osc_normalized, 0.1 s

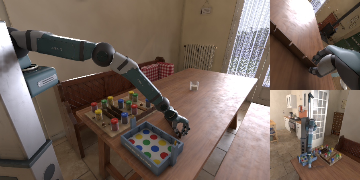R 200 -701 772, -8 -6 -100, 29 -96 4, 16, tips 15 32 124, 24 63 125, 7 63 125. Base. Camera -438 -516 1303, 92 9 -39, 9 -100 -2

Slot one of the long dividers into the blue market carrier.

[0.000, 0.000, 0.000, 0.000, 0.000, 0.000, 0.65, 0.000, 0.000, 0.000, 0.000, 0.000, 0.000, 0.000, 0.000, 0.000, 0.000, 0.000, 0.000]
